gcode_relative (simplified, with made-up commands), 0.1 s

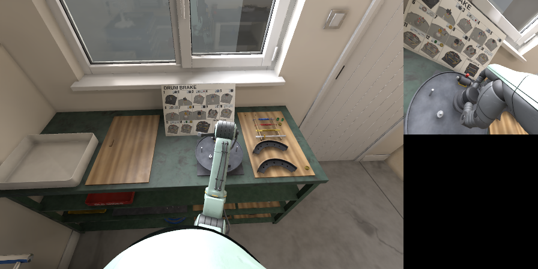R 627 -251 114, 0 -1 -100, 89 -46 0, 22, tips 23 28 129, 22 85 130, 8 54 75, -14 52 68. Base. Head -14 48. Camera 107 -19 804, 65 -17 -74, -25 -97 0

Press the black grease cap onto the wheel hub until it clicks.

G91 G1 X0.1 Y0.1 Z-3.0 A0.0 B0.0 C0.0 S7.4
